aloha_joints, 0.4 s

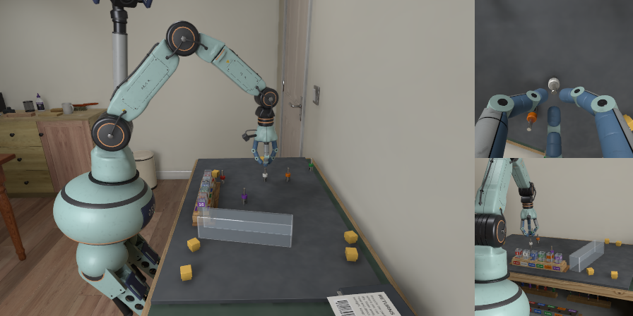R joints -14 28 95 -3 48 -75, 496 122 98, 0 0 -100, -1 100 0, 18, tips 0 -17 146, 15 8 146, -15 9 147. Torso joints 274. Base. Camera 392 -961 529, 0 93 -36, 100 0 -2
[-0.236, 0.492, 1.667, -0.044, 0.844, -1.313, 0.13, 0.000, -0.017, 0.146, 0.015, 0.008, 0.146, -0.015, 0.009, 0.147, 0.274, 0.000, 0.000, 0.000]

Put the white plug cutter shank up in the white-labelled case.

[-0.236, 0.500, 1.666, -0.044, 0.834, -1.313, 0.13, 0.000, -0.017, 0.146, 0.015, 0.009, 0.146, -0.015, 0.009, 0.147, 0.274, 0.000, 0.000, 0.000]
